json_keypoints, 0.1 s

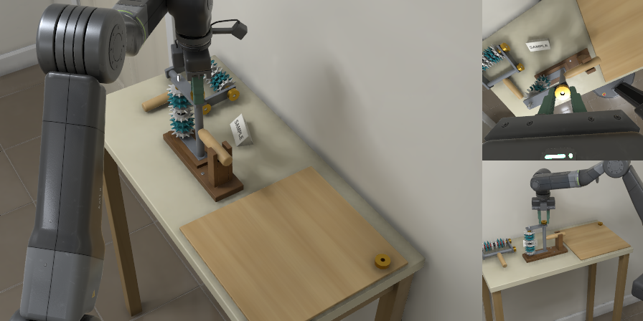R 647 216 199, 0 0 -100, -69 -73 0, 28. Camera -207 -527 1102, 58 43 -70, 59 -80 0
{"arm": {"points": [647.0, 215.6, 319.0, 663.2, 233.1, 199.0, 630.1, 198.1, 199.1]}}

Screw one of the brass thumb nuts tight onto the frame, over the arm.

{"arm": {"points": [647.2, 215.6, 318.2, 656.3, 219.0, 198.2, 637.2, 212.4, 198.2]}}
